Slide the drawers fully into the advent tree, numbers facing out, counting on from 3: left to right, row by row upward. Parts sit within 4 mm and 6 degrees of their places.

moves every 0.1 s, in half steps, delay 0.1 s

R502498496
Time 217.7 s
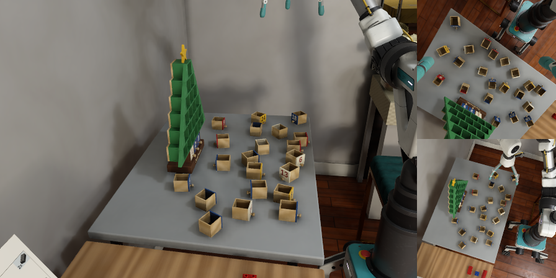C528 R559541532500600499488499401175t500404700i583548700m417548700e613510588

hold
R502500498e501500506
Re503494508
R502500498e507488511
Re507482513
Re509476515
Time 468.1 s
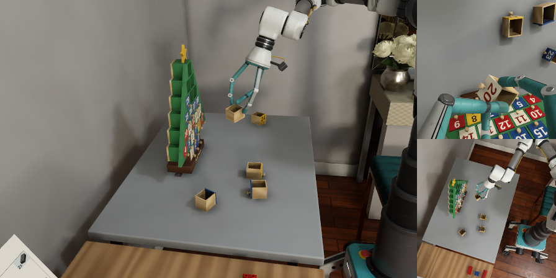C528 R518612523459590485426458448044t500530679i526512702m476512702e601535606

R418426454483584531500
R411438461481580532500
R420460476481568530500e444520453
R435480490481554526500e461524464
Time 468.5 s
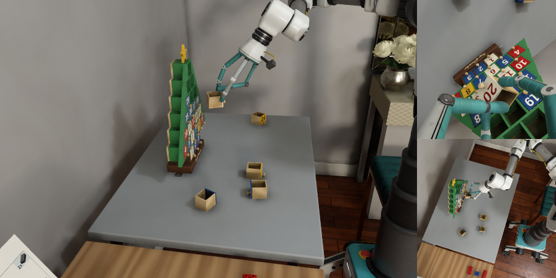C528 R504602518443582499419444485044t500530679i526512702m476512702e591535599

R460492498488534519500
R482498500
hold
hold
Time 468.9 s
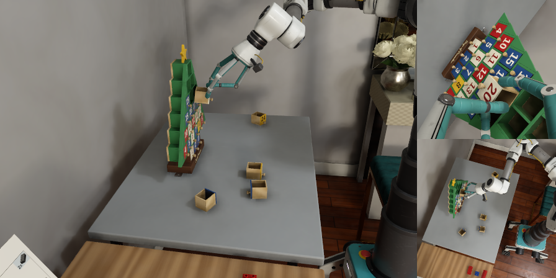C528 R497600518436577505424436504044t500530679i526512702m476512702e586538594

hold
R495506506498500502500
R489514513498498504500
R487516515
R491514511
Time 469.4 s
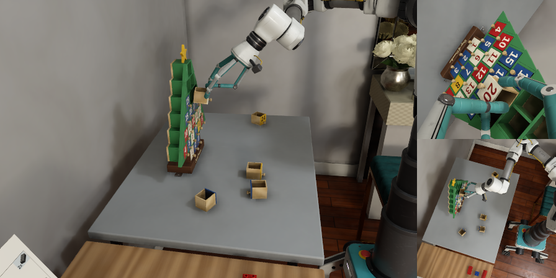C528 R495602519435576504424435505044t500530679i526512702m476512702e587540595

R495508506
R498504504500502500500
R494498501498504496500
R486492499497510490500
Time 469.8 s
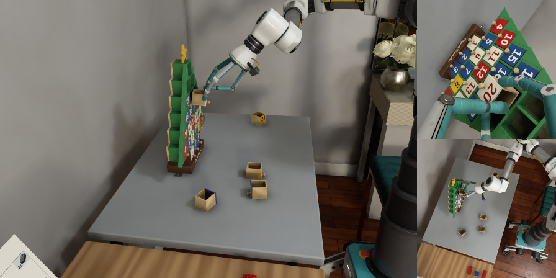C528 R494603521434575504425434505044t500530679i526512702m476512702e588541596

R476486494498516484500
R469482489496520478500
R463482488496520480500
R463484492498516484500e466478461
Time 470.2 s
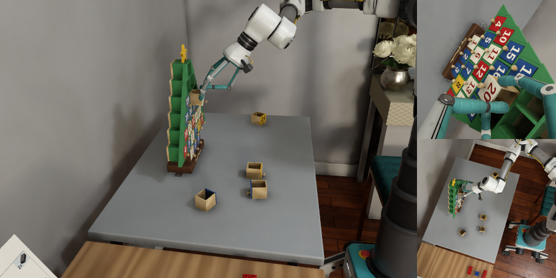C528 R491602521441580507420440511044t500530679i526511702m476513702e583538592

R472488495e480484476
R486492497498504496500
hold
hold
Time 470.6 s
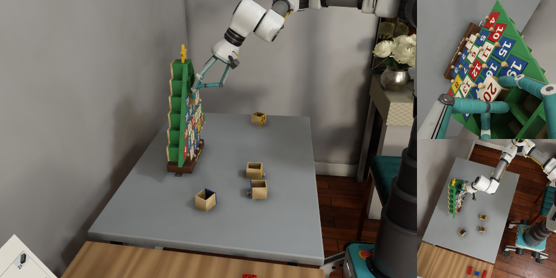C528 R486601520448585510417447518044t500530679i526512702m476512702e579535586

hold
Ri507504500m492505500
Ri508505500
Ri509505500m491505500
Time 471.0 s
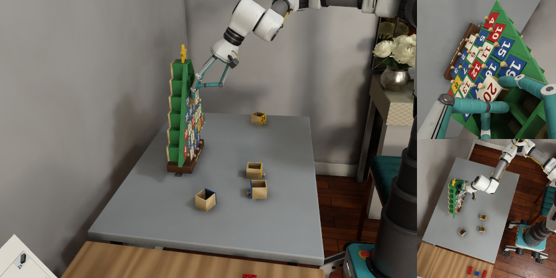C528 R486601520448585509417447518046t500530679i527513702m475513702e579535586

R502498498i504503499m495503499
Ri500502499m498502499
Ri498501499m501501499
Rm501500499
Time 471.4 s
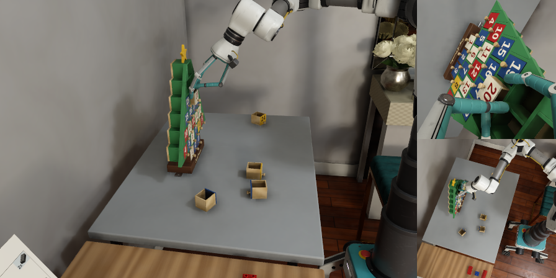C528 R486601520448585509417447518059t500530679i534518701m466519701e579535586

Ri499500499
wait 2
R527500494504490502500
R549504489506478505500
R556506479505468509500
R543504468501462508500
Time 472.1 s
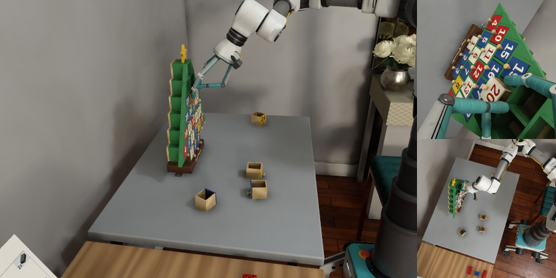C528 R489601520446584508417446514057t500530679i532518700m467519700e580535588

R519504464499466508500
R499504464499472506500
R484502474e498500498
R475500488
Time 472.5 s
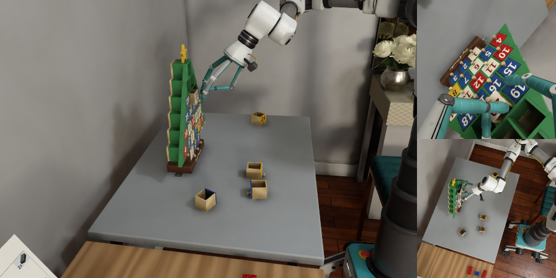C528 R493602514442581498419442497057t500530679i532518700m467519700e584538592

R470498497
R470498503
R476496504
R484496500
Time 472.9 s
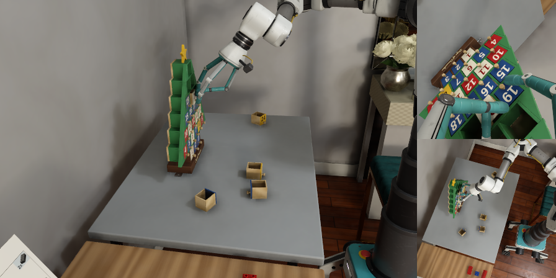C528 R489602513442581496419441495057t500530679i532518700m467519700e583537591

R492496499
hold
Rm500501500
R500498498m499503500
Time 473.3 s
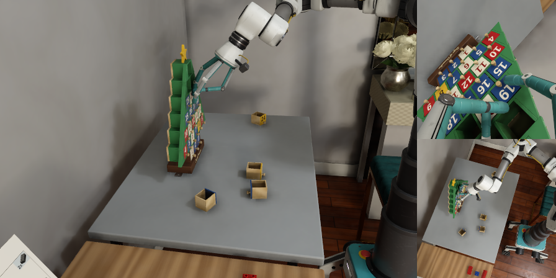C528 R486602513442581496419441495056t500530679i532518700m468518700e582537590

Rm498504499
Rm497505499
R507498495506492499500m496506500
R517498490515478493500m495506501
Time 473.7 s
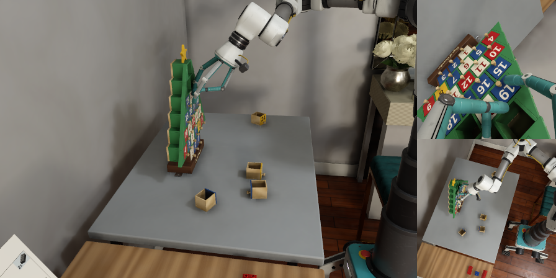C528 R486602513442581496419441495057t500530679i532518700m468519698e582537590

R530502479527460487500m497504502
R543508466538440479500m500502502
R549518452543426474500m502497501e477452468
R547522446543418472500m503496500
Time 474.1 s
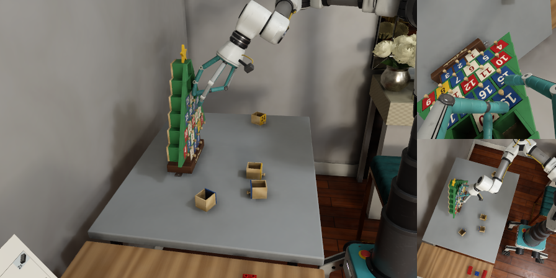C528 R491604510449586496420451467060t500530679i532518700m465523700e579532587

R546528442541416472500m502497499
R542534440539414472500
R538536439535410471500
R534538439531408471500
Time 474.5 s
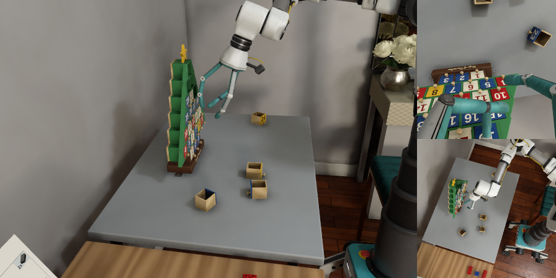C528 R500610501466594496441475423057t500530679i532518700m467519700e573527578

R532540439525408470500
R532542437521406470500
R530544439517406469500e464514430
R530546439511404471500e465518426
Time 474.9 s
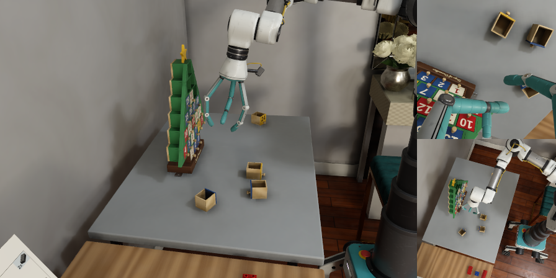C528 R505616492482598496480493402057t500530679i532518700m467519700e568527569

R528546438507404471500e469530429
R526546440503404472500e469540425
R524550440499404472500
R524552442495404471500
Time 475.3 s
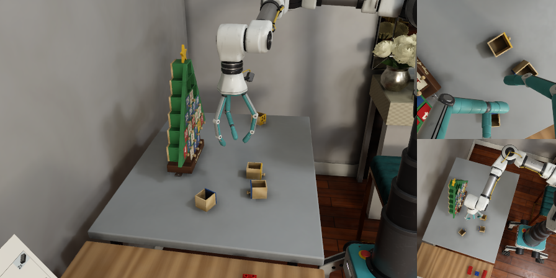C528 R512625481503600497539496408057t500530679i532518700m467519700e562533554

R524554442489406471500
R522556442485406470500
R519558446481406470500
R519562448477406470500e495570399
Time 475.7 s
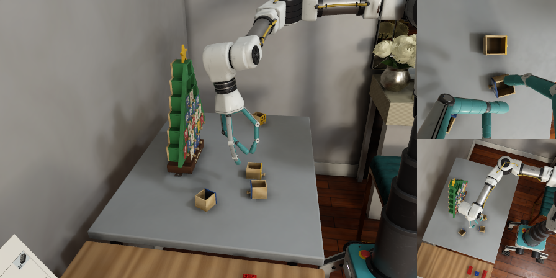C528 R515633473520598497575483436057t500530679i532518700m467519700e559541544

R516560457474416473500e497564401
R511552469476430478500
R508538481481450484500
R505520490489470491500
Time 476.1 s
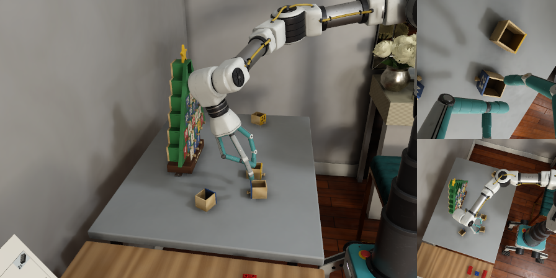C528 R519643466537593498591464482057t500530679i532518700m467519700e558552528

hold
hold
hold
hold
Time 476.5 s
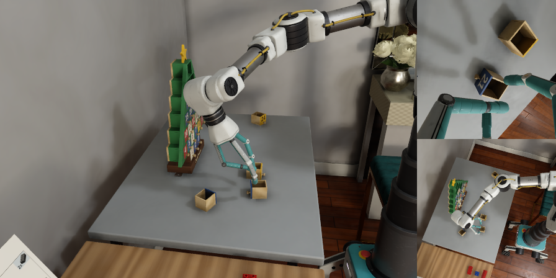C528 R520645465541591498591459496057t500530679i532518700m467519700e559555523

R502522498
R502544498500498500500
R502556498
R502548498
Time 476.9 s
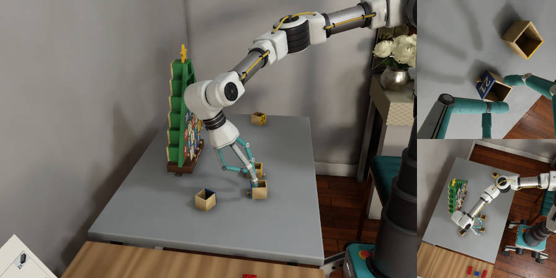C528 R520651465541591499591459497057t500530679i532518700m467519700e560559521

R502528498
R502512498
hold
hold
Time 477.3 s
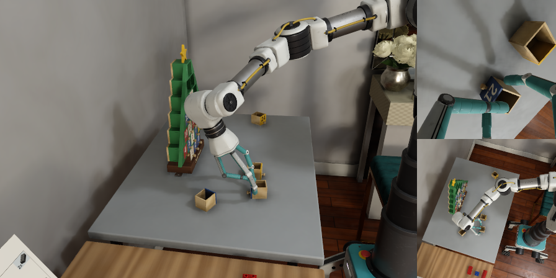C528 R519655465541591499591459497057t500530679i532518700m467519700e560561519

hold
Ri492496500m508495500
Ri493496501m506496501
Ri493496501m506496501
Ri493496500m507496500
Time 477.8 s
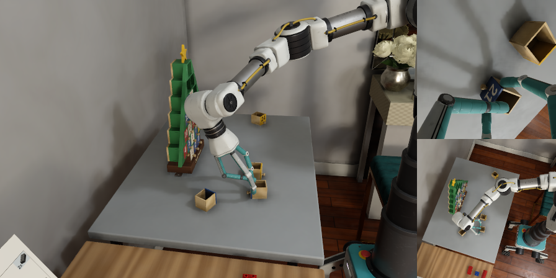C528 R519655465541591499591459497048t500530679i526515700m473515700e560561519

Ri491496499m508496499
Ri491496499m509496499
Ri491497499
Rm509498499
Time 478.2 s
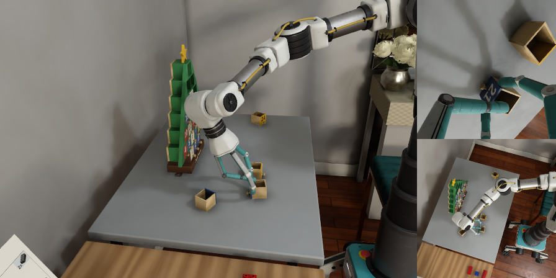C528 R519655465541591499591459497045t500530679i525513701m474513701e560561519

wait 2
R502478498
R502458500500502502500e491474515
R504444502506514505500
R503440508513530511500
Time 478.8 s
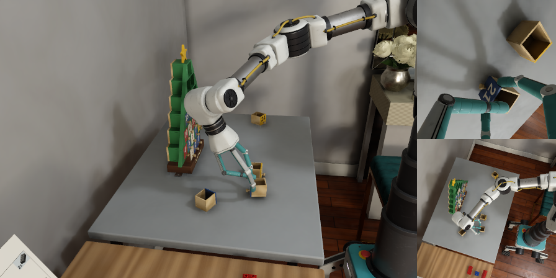C528 R519650465540592498592460495044t500530679i525512701m475513701e559557522

R504436518521552516500
R503430532526570523500e494432590
R502426544528582527500e499424596
R503428553526588527500e505422595
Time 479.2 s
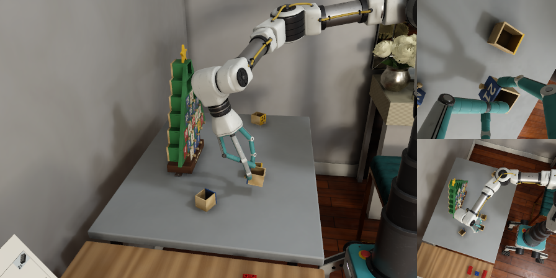C528 R519641468531595499589471465044t500530679i525512701m475513701e558550532

R501430556521590528500
R500434560517590528500
R498438562515590528500
R498440562511592527500e528440583
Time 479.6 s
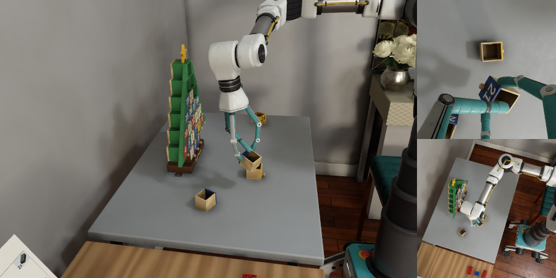C528 R517629480512599500558493419044t500530679i525512701m475513701e561535552

R496442564508592527500e531442579
R496442566503592528500e535448578
R496444566499592528500e539456578
R494446568495592530500e543462578
